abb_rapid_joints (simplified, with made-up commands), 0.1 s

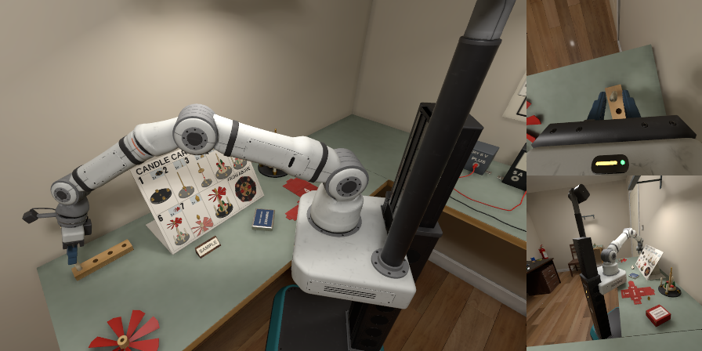R joints -15 62 57 15 44 -38, 800 244 81, 24 25 -94, 70 -71 -1, 30. Torso joints 519. Base. Camera 156 649 725, 15 -80 -58, -98 -18 -1
MoveAbsJ [-15.4,62.2,57.5,14.6,43.8,-38.1], v10, fine, tool0;
g_MoveTo 29.5;
Set_torso [519.1];
Set_base [0.0,0.0,0.0];

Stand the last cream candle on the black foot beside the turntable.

MoveAbsJ [-15.5,64.0,56.6,14.8,42.8,-38.3], v150, fine, tool0;
Set_base [0.2,0.0,0.0];
